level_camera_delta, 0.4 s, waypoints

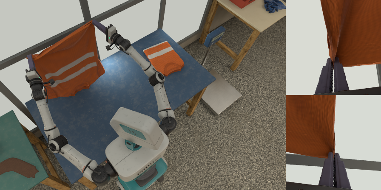R -285 1023 1113, -78 -12 62, 10 -99 -7, 3. L -645 1056 844, -37 -12 92, -5 99 11, 4. Base. Camera 1684, 2 87 49, 100 -3 0

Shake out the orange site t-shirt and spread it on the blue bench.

R523580471488500484498 L520580474482500493499 B500500500
